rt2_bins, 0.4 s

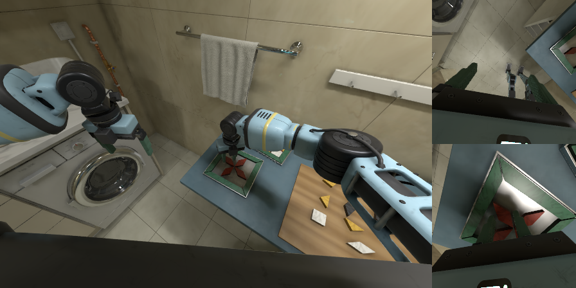R 565 -30 811, 0 0 -100, 29 -96 0, 39. L 432 286 1011, 0 0 -100, 0 -100 0, 110. Base. Camera 170 5 1355, 66 4 -75, 7 -100 0

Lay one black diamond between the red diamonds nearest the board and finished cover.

0 111 89 153 128 127 117 179 128 128 128 128 128 128 0 128 128 128
